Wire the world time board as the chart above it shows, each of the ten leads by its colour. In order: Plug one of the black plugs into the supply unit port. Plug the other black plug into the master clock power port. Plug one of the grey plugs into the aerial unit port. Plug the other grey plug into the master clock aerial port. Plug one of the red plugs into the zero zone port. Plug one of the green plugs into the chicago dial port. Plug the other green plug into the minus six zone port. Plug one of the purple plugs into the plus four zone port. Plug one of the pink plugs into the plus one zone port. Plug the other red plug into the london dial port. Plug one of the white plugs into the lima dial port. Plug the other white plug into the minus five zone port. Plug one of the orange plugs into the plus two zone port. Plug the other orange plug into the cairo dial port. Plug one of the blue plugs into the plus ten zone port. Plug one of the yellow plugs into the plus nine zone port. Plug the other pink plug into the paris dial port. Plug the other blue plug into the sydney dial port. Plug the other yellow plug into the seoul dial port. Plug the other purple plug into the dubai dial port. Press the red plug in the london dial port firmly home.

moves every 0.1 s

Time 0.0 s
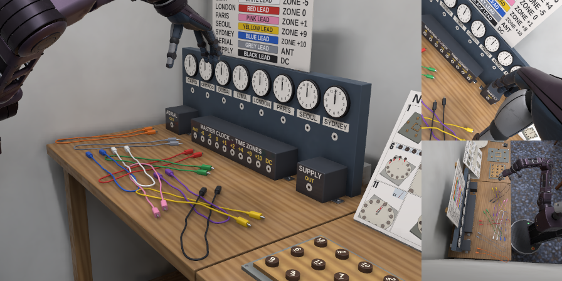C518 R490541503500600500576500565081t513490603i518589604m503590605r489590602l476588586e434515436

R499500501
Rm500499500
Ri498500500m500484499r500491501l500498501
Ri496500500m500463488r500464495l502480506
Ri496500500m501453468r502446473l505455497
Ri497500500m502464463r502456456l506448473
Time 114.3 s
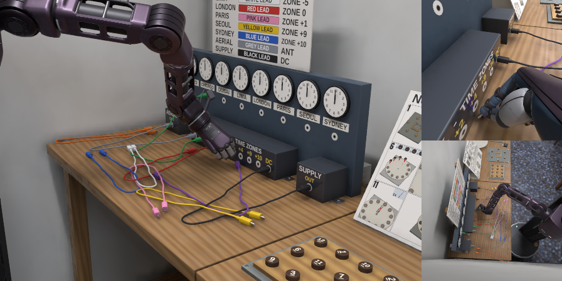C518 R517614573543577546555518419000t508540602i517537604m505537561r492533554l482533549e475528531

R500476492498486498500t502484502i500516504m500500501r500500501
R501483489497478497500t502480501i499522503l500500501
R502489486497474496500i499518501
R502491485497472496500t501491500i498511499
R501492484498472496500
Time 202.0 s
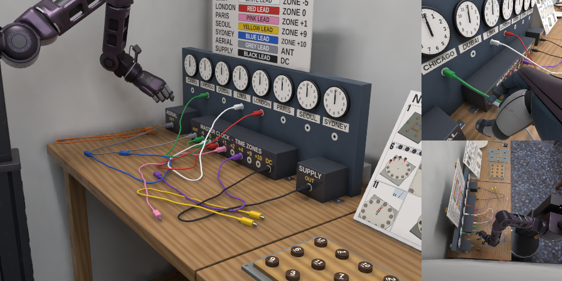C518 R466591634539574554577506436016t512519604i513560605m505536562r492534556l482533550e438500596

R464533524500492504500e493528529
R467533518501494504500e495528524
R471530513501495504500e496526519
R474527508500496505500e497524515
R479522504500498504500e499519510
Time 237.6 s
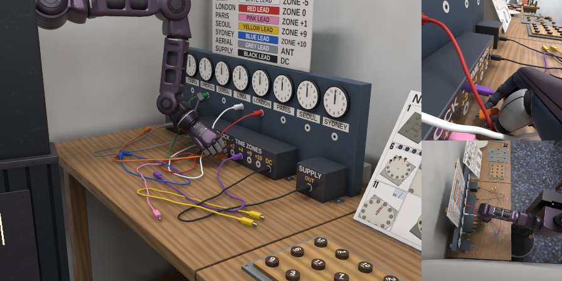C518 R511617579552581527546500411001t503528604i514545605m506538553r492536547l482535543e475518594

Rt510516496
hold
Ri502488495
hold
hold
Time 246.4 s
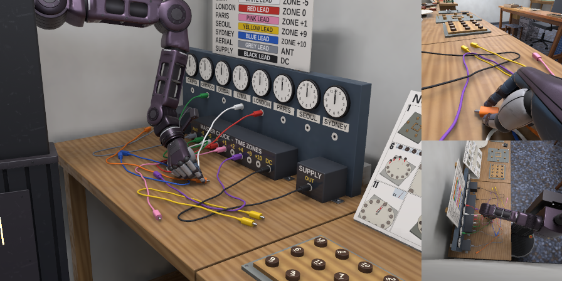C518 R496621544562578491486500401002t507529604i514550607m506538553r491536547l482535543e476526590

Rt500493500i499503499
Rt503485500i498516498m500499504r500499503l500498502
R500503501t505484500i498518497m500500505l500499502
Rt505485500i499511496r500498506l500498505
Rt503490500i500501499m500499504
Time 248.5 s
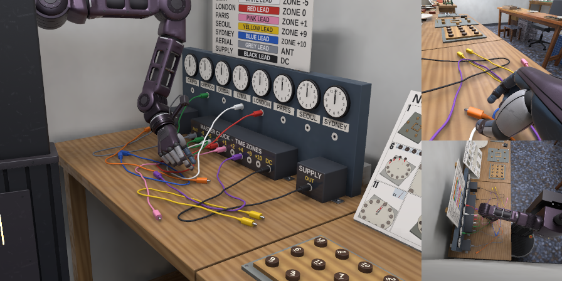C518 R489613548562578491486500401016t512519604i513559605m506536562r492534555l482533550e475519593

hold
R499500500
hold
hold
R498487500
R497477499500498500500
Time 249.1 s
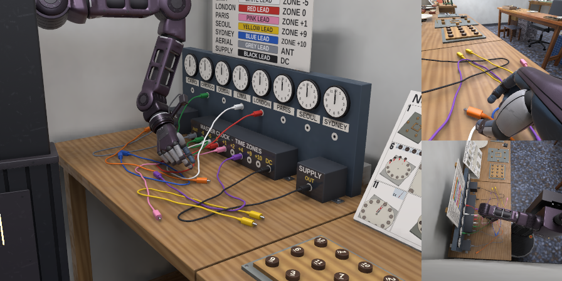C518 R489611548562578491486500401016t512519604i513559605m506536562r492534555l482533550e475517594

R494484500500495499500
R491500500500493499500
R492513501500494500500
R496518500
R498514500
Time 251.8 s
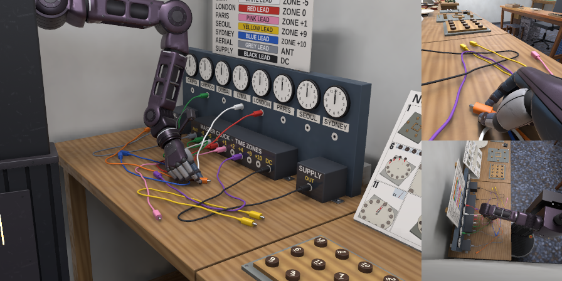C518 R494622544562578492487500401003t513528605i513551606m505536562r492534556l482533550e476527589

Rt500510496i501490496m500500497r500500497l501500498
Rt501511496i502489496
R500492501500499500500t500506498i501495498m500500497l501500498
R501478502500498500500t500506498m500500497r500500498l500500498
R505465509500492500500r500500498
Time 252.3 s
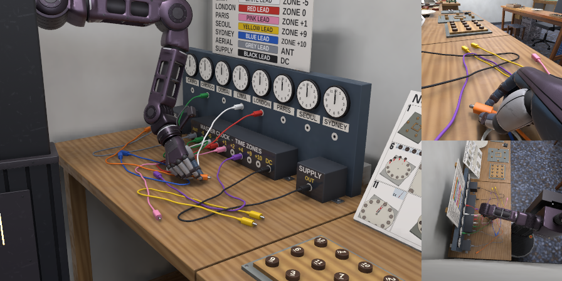C518 R494620545562578493488500401002t513528604i514550605m506537559r492534553l483533548e476524591

R510457520499485500500m500500497r500500498l500500498
R515456531499480500500
R518459537500478501500t501507498i501493498m500500498r500501498l500501498e489457514
R516481534500478501500t501508498i501492498m500500498
R511518524500478501500t501510497i501490497r500501498l500501498
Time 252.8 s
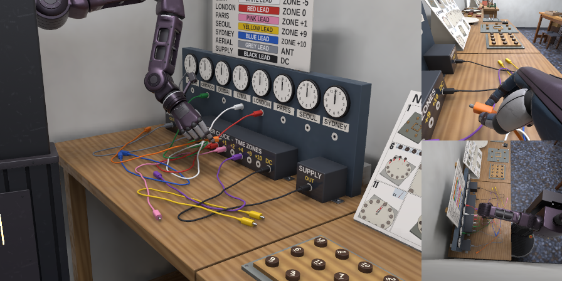C518 R502600560560579513522500402002t513529604i514550605m506537555r492534550l482534545e472505598

R509539521500478500500t501512496i501489496m500501498r500501498
R510536529500479500500t501513495i502488495
R508526533500483500500t501515495i502486495l500501499
R503520528500487500500r499501499
R500515518500492500500m500500499
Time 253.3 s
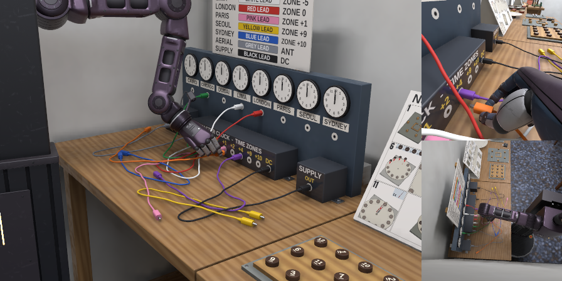C518 R506616575552579531552499415002t513530604i513550605m506538553r492535548l482535543e475519594

R499508508500496500500t502514495
Rt501510497i502489496
Rt500506498i501493498
Rm500500501
Rr500500501
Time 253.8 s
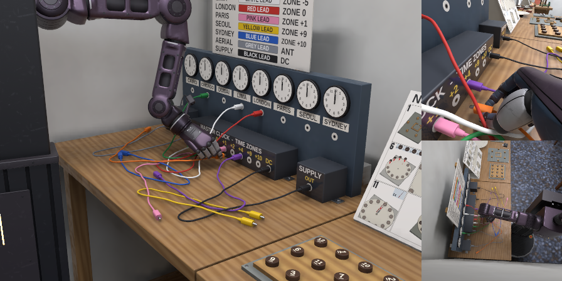C518 R506618577551580533555500416002t513529604i513550605m506538553r491536547l482535543e475521593

Rl500500501
R501499501
R504499503501502499500
R506499505502503498500i501493498m500500501
R507499506502503497500t501506499i501494498m500500502
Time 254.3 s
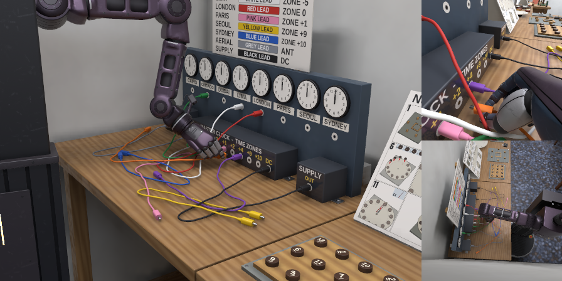C518 R507618577552579533553500416002t512529604i513550605m506538553r491536548l481535544e475520593

R506499506r500500501l501499501
R505499505
R504499505
R504499504
R503500504
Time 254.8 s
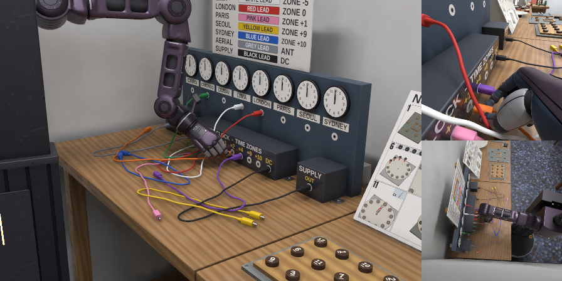C518 R511617580554577533552500414002t512529605i513550605m506538555r491536549l482534545e475520593

hold
Rt501508498i501492498
Rt502509497i502491497m500500499r500500499l500500499
R500499501t502510497i502489497r500500498l500501499
Rt503514495i503485495
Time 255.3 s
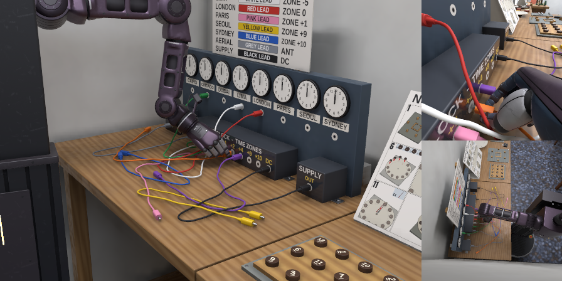C518 R511617580554577533552500414002t511530604i514550605m506538555r491536549l482534544e475520593

R502499502t504521491i504478490
R503500504t504524489i504475488m500500499l500500499
R504499505t504524489
R504499506r500501499
R504499506500500499500m500500499
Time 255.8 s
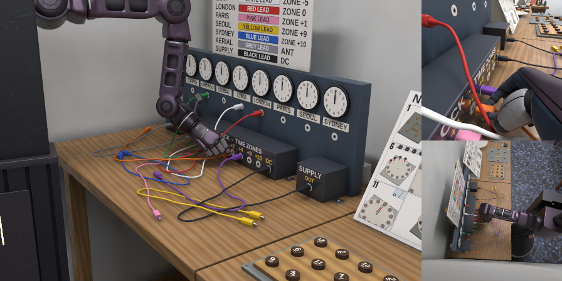C518 R512617581554578532551500414000t510531604i513550605m506538553r491536547l481535543e475520593

hold
hold
R503500507
R505500509
R506500510
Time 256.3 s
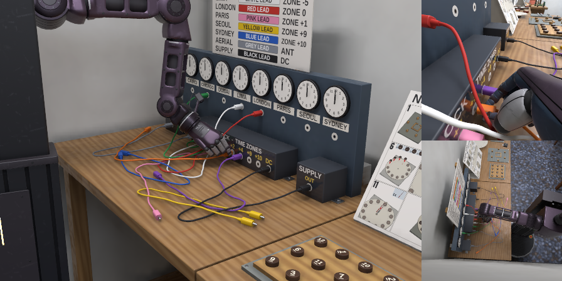C518 R513617581555577532551499414000t508532603i513551606m506538553r491536547l481535543e475520593

R506500511
hold
R505500509
hold
hold
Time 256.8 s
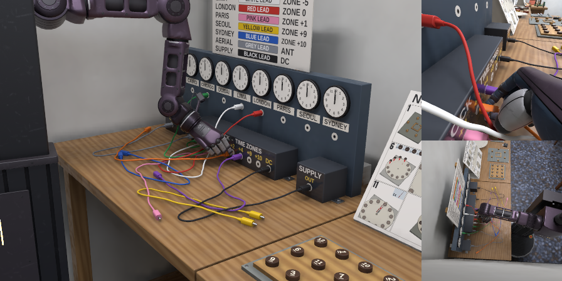C518 R513617582555578531551499414000t507533602i513552606m506538553r491536547l481535543e475520593

hold
hold
hold
R502499508
R503498510
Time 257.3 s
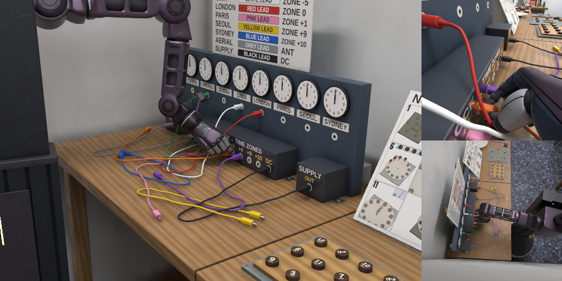C518 R514617583555578531551499414000t507533603i513552606m506538553r491536547l481535543e475520594

hold
hold
hold
R500499503t508517493i505474489m500500501r500500501
R498499499500500500500t506505498i502487495m500498503l501499502
R498498499t505491502i500501499m500498506r500499504l500499504
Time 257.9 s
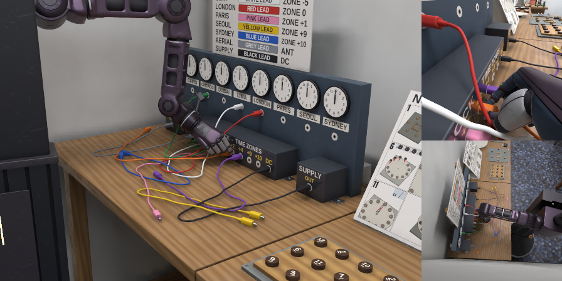C518 R513617583555577532551499414000t508533603i513553606m506537553r491536547l481535543e475519594

R498495499t504486501i500507499m499500508r500498504l500499504
R492486495t504485501i500508499m499501506r500499504l500499503
R483476489t502488501i500507500
R472471482i500502500m500500502r500500502l501500501
R464470477t500499500l501500501
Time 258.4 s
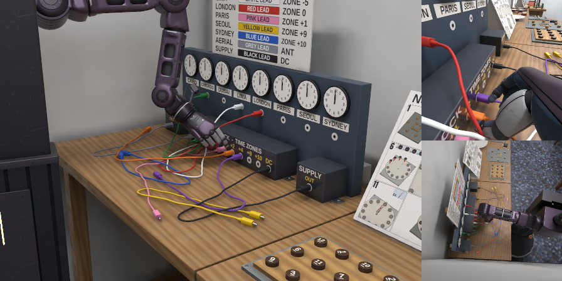C518 R507609579555578531551499414020t513516605i513561605m505537562r492535553l482533548e474512596

R461471475499500500500t500502500r500500502l501500501
R465476477l500500501
R478486486t500502500l500500502
R491495495r500499501
hold
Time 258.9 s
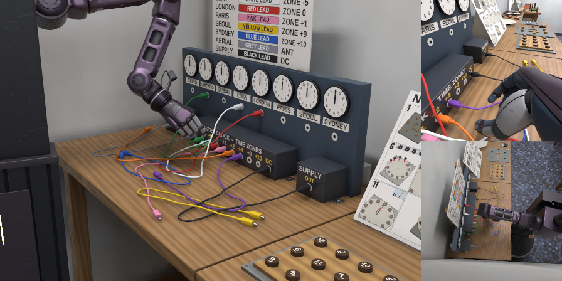C518 R494599570555578531551499414017t513518605i513560605m505536562r492535555l482533550e473508598

hold
hold
B500501501
B500506510
B499514527
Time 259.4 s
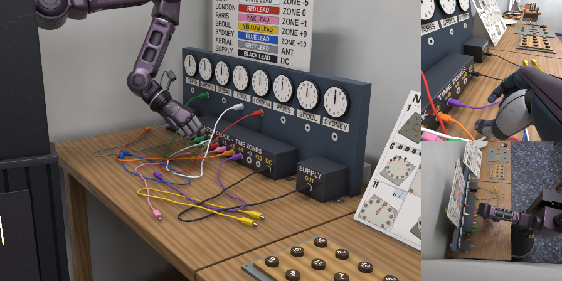C518 R493600571554578531552499414017t513518604i513560605m505536562r492534555l482533550e471508598

B498523544
B497530556
B497533560
B498531557
B498525546
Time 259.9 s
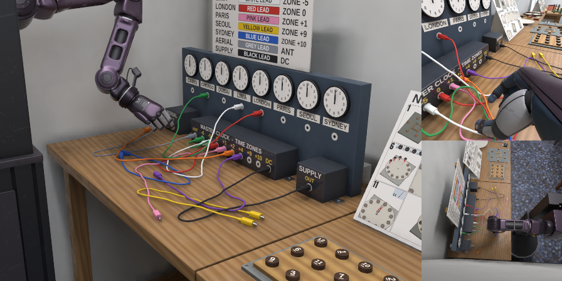C518 R472599585548578540566499425017t513518604i513560605m505536562r492534555l482533550e443508609

B499516530
hold
hold
R500501503 B500500500
R494501512500497500500
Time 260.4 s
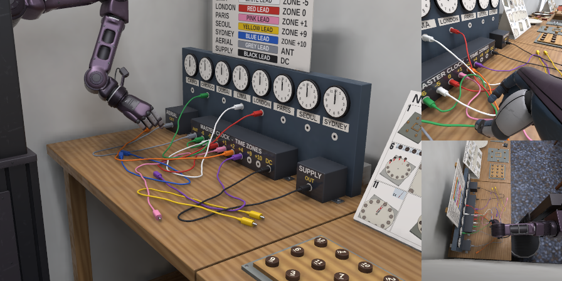C518 R463600590544578544571499430017t513518604i513560605m505536562r492534555l482533550e435508611

R488500523501494499500
R485501537501491499500
R485503549501489500500
R485504555501488500500
R484504556501488500500
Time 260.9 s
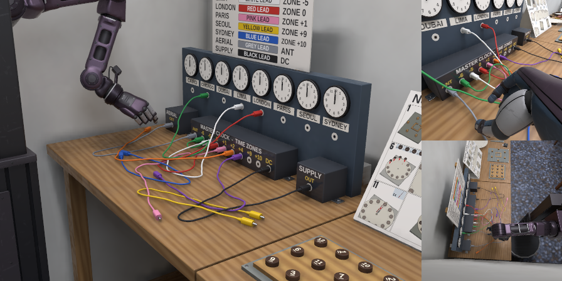C518 R456601610537577551581499442017t513518604i513560605m505536562r492534555l482533550e433506612

R483503556501488500500
R483503555501488500500
R484504554502488500500
R484506554502487500500
R486511548502488500500
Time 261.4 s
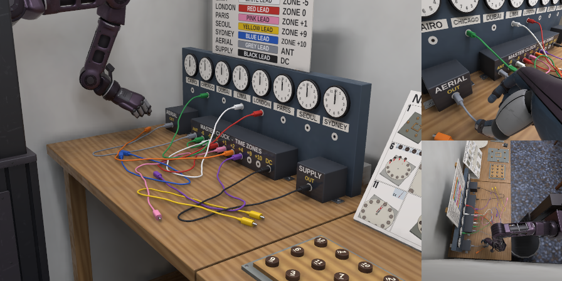C518 R448603639526576559592500460017t513518604i513560605m505536562r492534555l482533550e434510612

R488517541501490500500
R493523524501493500500
R496525509
R498517500
hold
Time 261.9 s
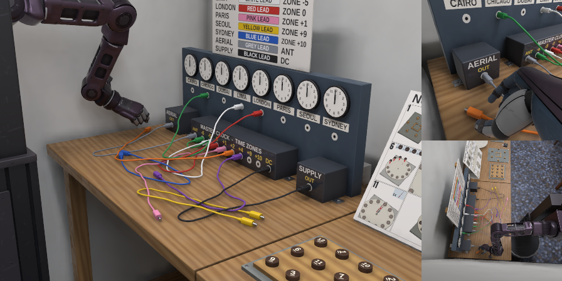C518 R444613651520576562595500470017t513518604i513560605m505536562r492534555l482533550e437524609

hold
hold
hold
R505504506500502500500t500503500i500497500
R511510511500504499500t500506499i501495499m500500499l500500499
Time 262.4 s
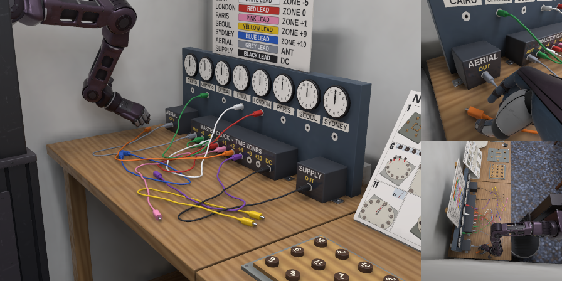C518 R446615652521576562595500468015t513520604i513559605m505536562r492534555l482533550e437525609

R511514512500505499500t499503500i499497500m500501500l501500500
R507515508500505500500t500508499i501493499m500500499l500500499
R502514504t499499501i499500501m500500501l500500501
R500511500t501508498i501493498m500500499l500500499
R499506499t499497501i499503501m500500501l500500501
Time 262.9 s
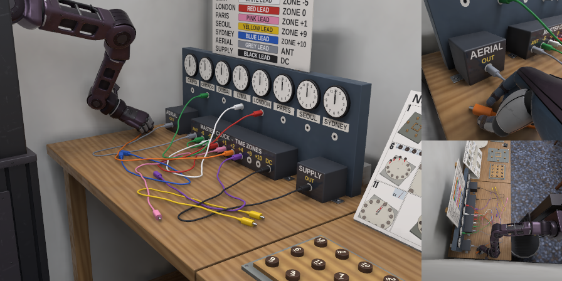C518 R449621655524576561593500463008t513525604i513554605m505536562r492534555l482533550e436535606

Rt500497500
Rm500500501
R499500500
Rt500499500l501500500
hold
Rt500505500i501494500
R499500500
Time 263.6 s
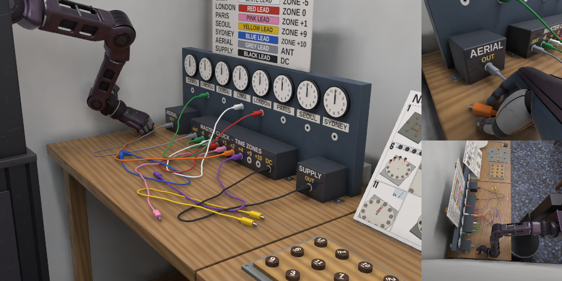C518 R449622655524576561593500463011t513523604i513556606m505537563r492534555l482533550e436536606

R500500501i501493500
R500500501t499504500i500493500
R500500501t499504500i500494500
Rt499501500i500496499
Rt500506498i501492497m500500499r500500499l500500499
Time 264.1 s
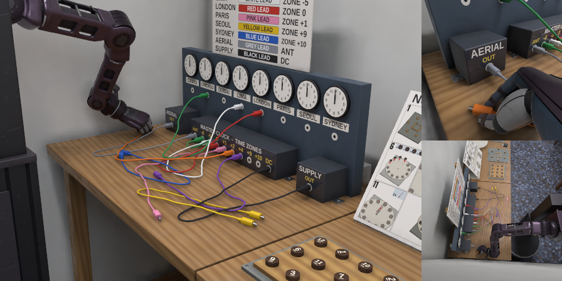C518 R449622656524576561593500463003t513527605i513549607m505537563r492534555l482533550e436536606

R499501500t501511496i502487495m500500497r500500497l500500498
Rt501513495i502486494
R499498500t501514495i503486494m500500497l501500498
R500487498t501515495i503486494m500500497r500500498l501500498
R501473497t501513496i502488495r500500498
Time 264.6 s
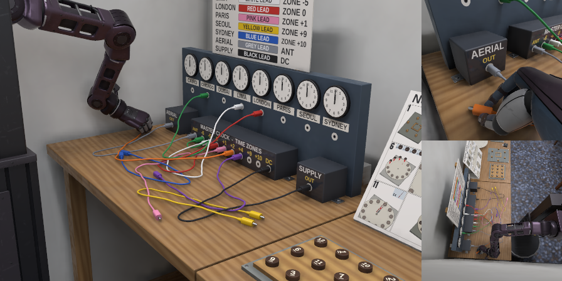C518 R449621655524576561593500463002t513527604i515548605m505537559r492534552l483533548e436534607

R502460497502506503500t501508498i500493497m500500497r500500498l500500498
R503452498503512506500t501509497i500491497r500500498l500500498
R504447499504516508500t502511496i502489496m500500497r500500498
R506445499505517509500t502513496i502488495r500501498l500500498
R512447498506518509500t502514495i503486494m500500498e488441498
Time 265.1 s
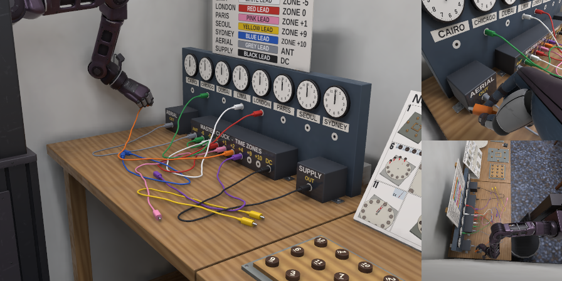C518 R451600654527575560585510449002t513528604i514548605m505537555r492534549l482533545e433505612

R519450499506518509500i503485494m500501498l500501498e491449491
R532465500507518508500r500501499
R542483502507518507500t502514495
R541504502507516506500
R535518502506514506500
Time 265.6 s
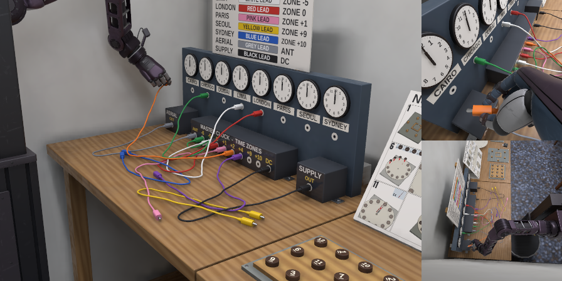C518 R468584655536572559561530427002t512528604i518548606m505538553r492535548l482534543e432492609

R526521504504510504500t504514496r499501499l500501500
R519516505503506501500
R510509503
R502503500501501500500t505511496i498487494
Rt505507498i497491497
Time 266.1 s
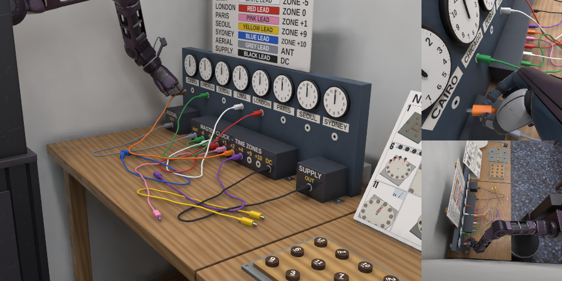C518 R477591657539571559552536422002t512528604i517548606m505538553r491536547l482535543e434501609

Rt504505498i497493497
R499499500i499494498m500500501r500500501
Rt500506498
Ri501494498
hold
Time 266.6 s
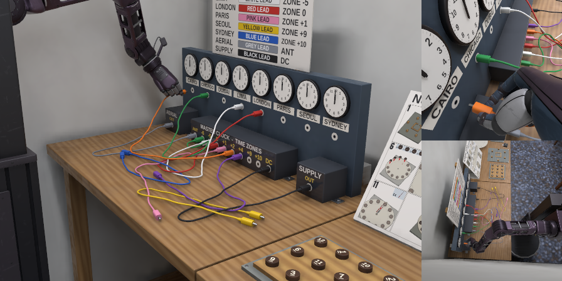C518 R477591657539571559552536422003t516527604i513548605m505538554r491536548l482535543e434501609

R501499501500499499500
R504500503500497499500
R506500504500495498500t500506499m500500501r500500501l501499501
R507500504500495498500t499505499
R506500504500496499500i501495499
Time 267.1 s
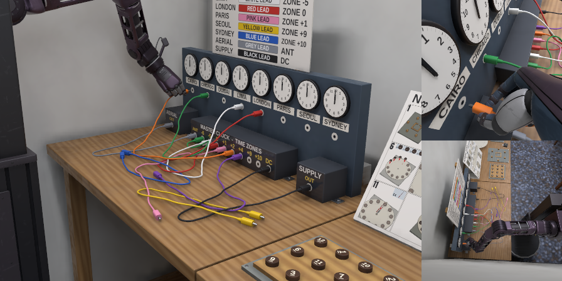C518 R480591658538570561557535425003t515527604i513549605m505538554r491536549l482534544e435502609

R505500503
R504500503501499500500
R504500503
R503499502
R501499501500500499500t502506498i501493497m500499501
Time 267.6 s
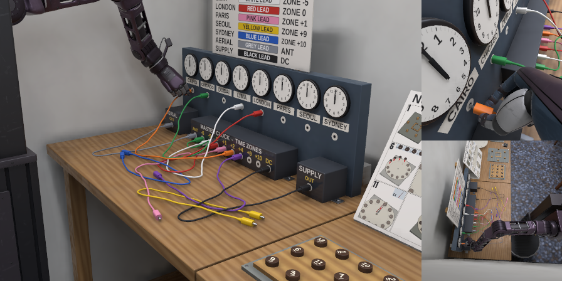C518 R482591660536570562558535427003t513527604i513549606m505538555r491536549l482534544e435504609

Rt501505499r500499500
Rt502506498
Rt501508498i501492497m500500499r500500499
Rt501510497i501491497m500501498l500501499
Rt502513496i502487496
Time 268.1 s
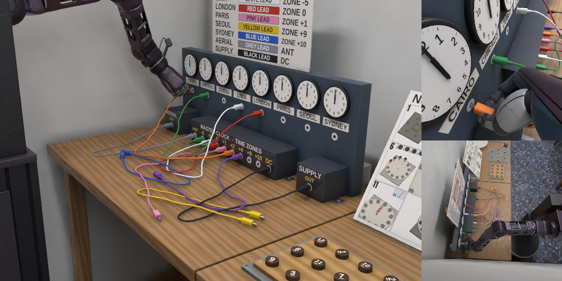C518 R482591660537569562558535427003t513527604i513549605m506537555r491535549l482534544e435504609

R499497500t503520492i504480491
R500495500t504523490i505477488
R501496501i505476488m500500499r500501499
R502497502t503523490
R503499504
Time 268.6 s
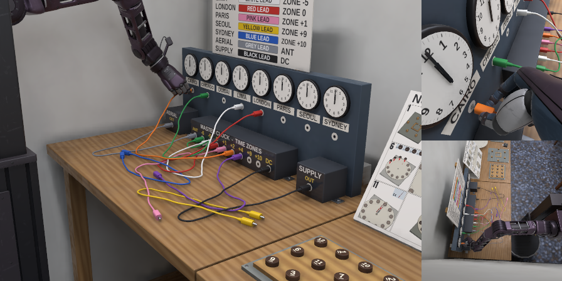C518 R483590660537569562558535427001t513529604i513548605m506538553r491536547l482535543e435504609

R503499504
R503499504
R502499503
hold
hold
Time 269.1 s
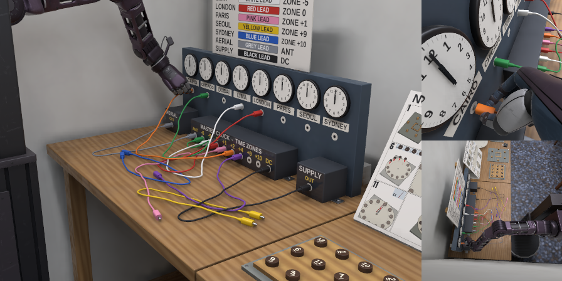C518 R483590661537570562558535426001t512529603i513549605m506538553r491536547l482535543e435504609

R502498505
R503498506
R504497507
R505497508t506521491
R504498508
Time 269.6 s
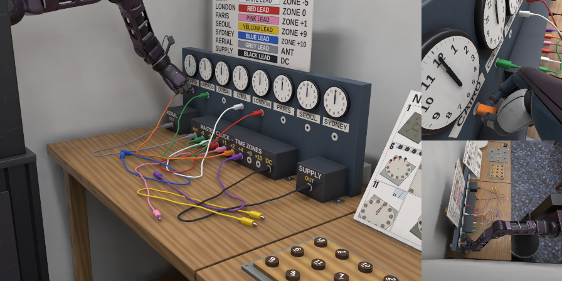C518 R484590661537570561558534426001t510530603i513549606m506538553r491536547l482535543e435505609

hold
Rt505521491i505474487
hold
hold
hold
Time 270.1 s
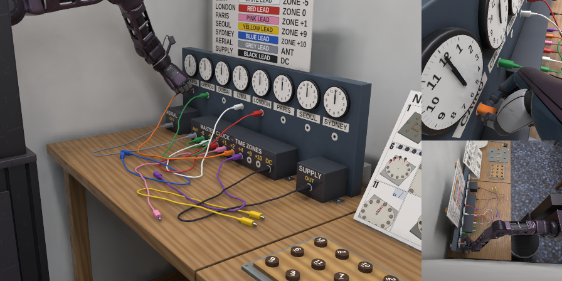C518 R485590662537570561558535426001t510530603i513549606m506538553r491536547l482535543e435506609

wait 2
R499499501500500500500t503513496i503484494
R498499499t500502499i500497499
R498498499t500498500i500502500
R497496499t499497500i499504500
R494489496t500492500i499508499m500500501r500499501l500499501
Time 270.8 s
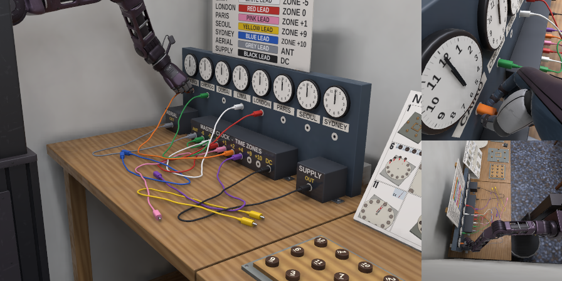C518 R484589662537570561558535426005t510528603i513553606m506538553r491536547l482535543e435504609

R488482492t502491501i500509499m500500503l500499503
R479479486t502493501i500507500m500499506r500499503
R471481481t502497501i500502500m500500505r500499506l501498503
R468486479499500500500m500500505r500499505l501499504
R471491481m500500504r500499504
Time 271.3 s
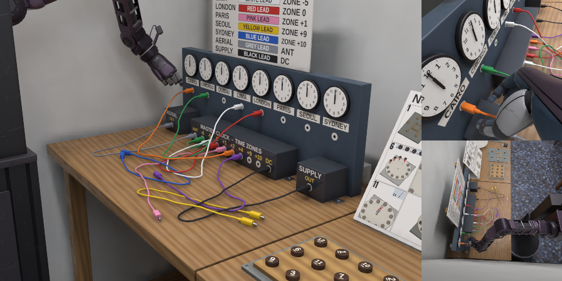C518 R474581655537570561558534426017t512519604i512560605m506537559r492534553l482533547e431490608

R481496488m500500502r500499502
R492498496500500500500m500500501l500500501
R498500499m500500501r500500501l500500501
hold
hold
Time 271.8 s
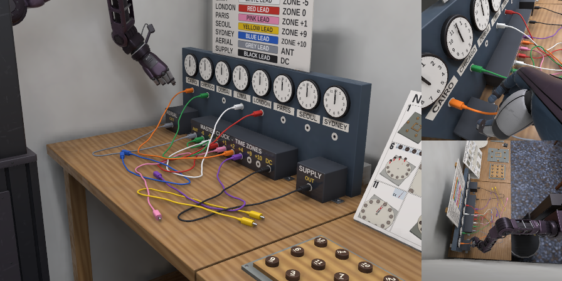C518 R469580652537570561558534426016t512519605i512560605m506537562r492534555l482533550e430487607

B498502495
R499499500 B491508482
B482516465
B475523450
B471526442
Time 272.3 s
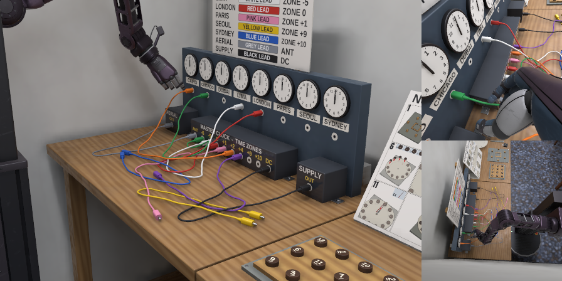C518 R478580637542570558552534422016t512519605i512560605m506537562r492534555l482533550e437486590

B471526442
B475523450
B481517462
B491508480
hold
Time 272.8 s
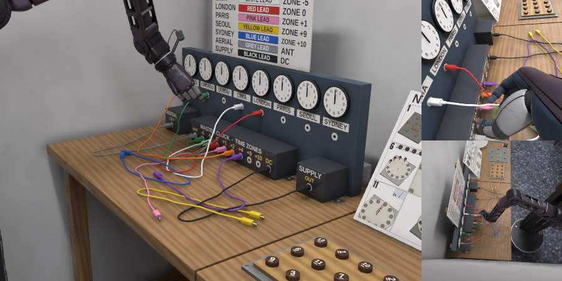C518 R494579592551570550537535414016t512519605i512560605m506537562r492534555l482533550e445487560

hold
hold
hold
hold
hold
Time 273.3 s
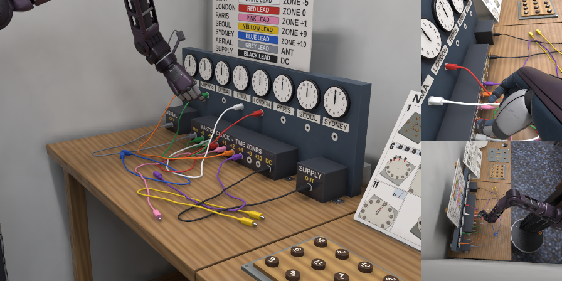C518 R494579594551570550537534414016t512519605i512560605m506537562r492534555l482533550e445487561

hold
R490504498498489499500
R481508495496477498500
R476510494496472498500
R476510496496471498500
